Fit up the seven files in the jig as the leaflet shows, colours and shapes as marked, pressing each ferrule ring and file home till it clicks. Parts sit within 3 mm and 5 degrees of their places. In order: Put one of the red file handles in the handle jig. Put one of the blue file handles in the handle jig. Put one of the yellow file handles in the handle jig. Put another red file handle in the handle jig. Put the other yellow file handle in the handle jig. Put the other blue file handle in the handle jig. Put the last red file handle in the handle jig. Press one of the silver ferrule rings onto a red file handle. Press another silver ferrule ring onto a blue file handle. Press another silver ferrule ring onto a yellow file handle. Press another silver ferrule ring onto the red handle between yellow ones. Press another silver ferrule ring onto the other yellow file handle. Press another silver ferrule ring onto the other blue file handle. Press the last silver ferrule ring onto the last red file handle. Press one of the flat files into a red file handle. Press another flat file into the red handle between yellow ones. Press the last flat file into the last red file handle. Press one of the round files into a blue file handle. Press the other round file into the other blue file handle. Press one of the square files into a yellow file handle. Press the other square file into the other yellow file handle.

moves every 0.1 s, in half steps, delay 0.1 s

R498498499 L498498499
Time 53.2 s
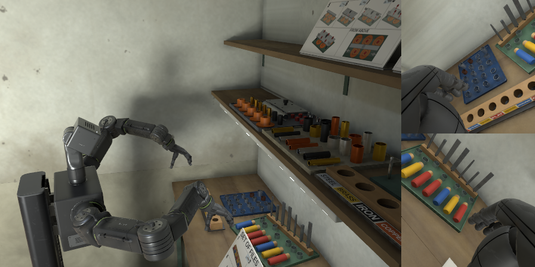C519 R515695534499600500592500539080t513490603i518589604m503590605r489590602l476588586e467652453 L473673632500600500408500461080t513510603i518411604m503410605r489410602l476412586e382630656

hold
Ri501500500r500491501l500498501
Rm501500500r500464495l502480506
Ri502500500m502500500r502447472l505455497
Rr502458456l506449473
Rr502482464l503469461
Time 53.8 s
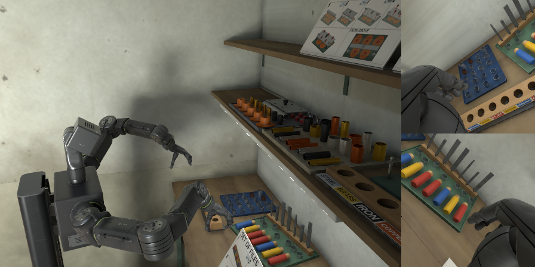C519 R515695534499600500592500539080t513490603i519589604m504590605r489551595l478564591e467652453 L473673632500600500408500461080t513510603i518411604m503410605r489410602l476412586e383630656

Rl502491469
Rl500500489
Rr500500496l500501496
R498496499r500500498l500500498 L496496499
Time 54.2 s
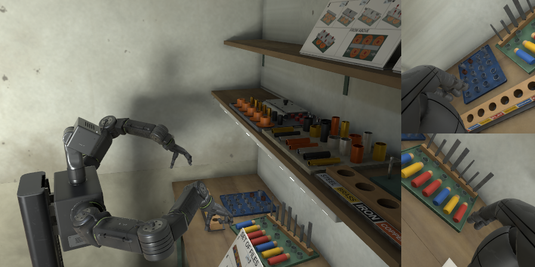C519 R515695534499600500592500539080t513489603i520589604m505590605r491533559l482532552e467652453 L473673632500600500408500461080t513510603i518411604m503410605r489410602l476412586e383630656

R498486499r500500498e501486503 L496486499e502488501
R498470499r500500499l501500499e501472503 L498470499e502472501
R496454499e501456503 L498454499e503456499
R496440499e501448503 L497440501e503448499
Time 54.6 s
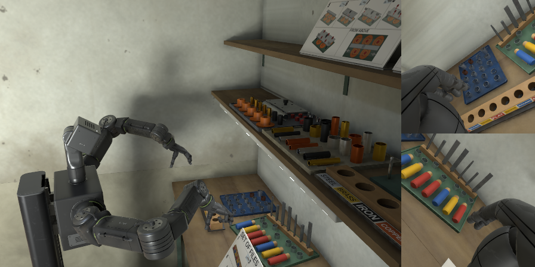C519 R515693534499600500592500539080t513489603i520589604m505590605r492533556l482532550e467650453 L473671632500600500408500461080t513510603i518411604m503410605r489410602l476412586e382628656

R496434499e501444503 L496434501e503444499
R497434501e501442503 L496434499e503442499
R497440501e501442503 L498440499e503444499
R497446501e501446503 L498446499e503446499
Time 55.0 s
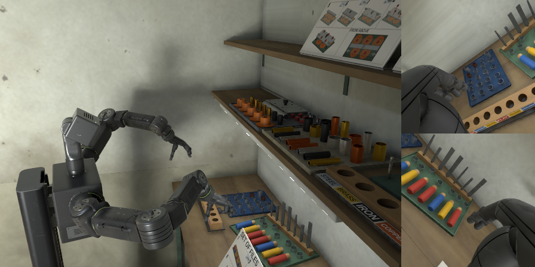C519 R515683533500600500592500539080t513489603i520589604m505590605r492533556l482533550e467641453 L473661632500600500408500461080t513510603i518411604m503410605r489410602l476412586e382619656

R498448499e501448503 L498448499e503448499
R498450499e501450503 L498450499e502450501
R498450499e501450503 L498450499e504450501
R498446499e501448503 L498448499e504448501
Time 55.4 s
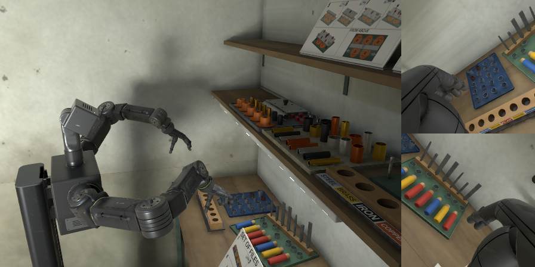C519 R515674534499600500592500539080t513489603i520589604m505590605r492533556l482533550e467632453 L473652632500600500408500461080t513510603i518411604m503410605r489410602l476412586e382610656

R498442499e501444503 L496444499e502446501
R496442499e501444503 L496442499e503444499
R496444499e501446503 L496444501e503446499
R496452499e501448503 L497450501e502448501
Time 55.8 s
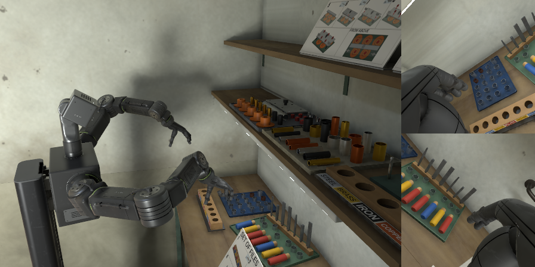C519 R515665534499600500592500539080t513489603i520589604m505590605r492533556l482533550e467623453 L473643632500600500408500461080t513510603i518411604m503410605r489410602l476412586e382601656

R498462499e503454503 L498462499e504454501
R498476499e503468503 L498476499e504468501
hold
hold
